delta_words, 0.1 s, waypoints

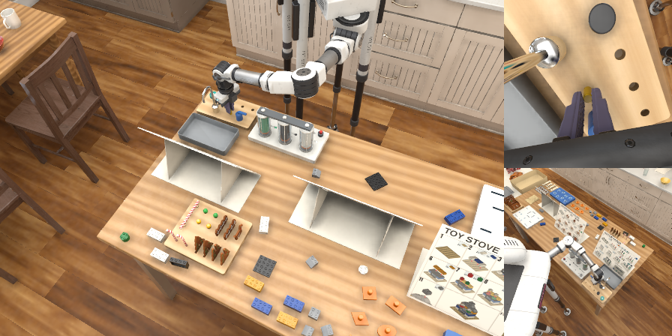R -203 1356 1246, 1 100 0, 67 0 74, 11. Base. Camera 2249, -6 82 56, 100 8 0

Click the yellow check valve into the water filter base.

R right 7 up 31 near 2 tipleft 1 close 11 B501500500
